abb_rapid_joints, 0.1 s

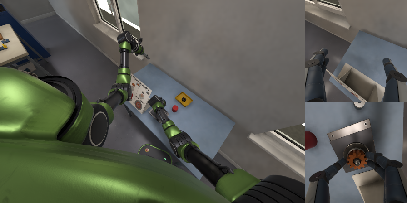R joints -46 23 59 -38 -78 -91, 492 119 936, -3 3 -100, -81 58 4, 47, tips 0 -32 145, 12 31 146, -12 34 147. L joints 21 42 77 38 -97 67, 771 416 1255, 57 21 -80, 5 -97 -22, 126, tips 0 75 145, 12 -74 147, -12 -74 147. Torso joints 835. Camera 96 28 1823, 45 18 -88, 38 -93 0
T_ROB_R: MoveAbsJ [-46.2,23.2,59.0,-38.2,-78.3,-91.2], vmax, fine, tool0;
T_ROB_R: g_MoveTo 47.1;
T_ROB_R: Set_thumb [0.0,-32.2,145.2];
T_ROB_R: Set_index [11.5,30.6,146.2];
T_ROB_R: Set_middle [-11.5,33.5,146.6];
T_ROB_L: MoveAbsJ [21.2,41.6,76.6,37.5,-96.7,67.2], vmax, fine, tool0;
T_ROB_L: g_MoveTo 126.1;
T_ROB_L: Set_thumb [0.0,75.2,145.4];
T_ROB_L: Set_index [11.5,-74.1,146.5];
T_ROB_L: Set_middle [-11.5,-74.1,146.5];
Set_torso [835.5];

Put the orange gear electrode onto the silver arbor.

T_ROB_R: MoveAbsJ [-46.2,21.6,64.3,-37.7,-81.1,-94.0], vmax, fine, tool0;
T_ROB_R: g_MoveTo 53.4;
T_ROB_R: Set_thumb [0.0,-34.9,145.2];
T_ROB_R: Set_index [11.5,35.7,146.2];
T_ROB_R: Set_middle [-11.5,34.7,146.6];
T_ROB_L: MoveAbsJ [21.2,41.6,76.7,37.5,-96.8,67.3], vmax, fine, tool0;
